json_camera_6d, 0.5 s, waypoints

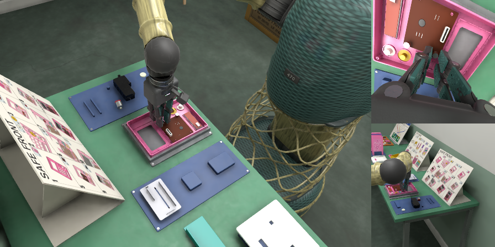R -75 -22 983, -8 62 78, -77 46 -45, 16. Camera 799, 8 -62 -78
{"arm": {"position": [-0.075, -0.022, 0.983], "rotation": [0.639, 0.633, -0.437, -0.765, 0.463, -0.447], "gripper": 0.016}}

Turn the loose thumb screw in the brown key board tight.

{"arm": {"position": [-0.080, -0.016, 0.981], "rotation": [0.954, 0.275, -0.119, -0.288, 0.736, -0.613], "gripper": 0.016}}
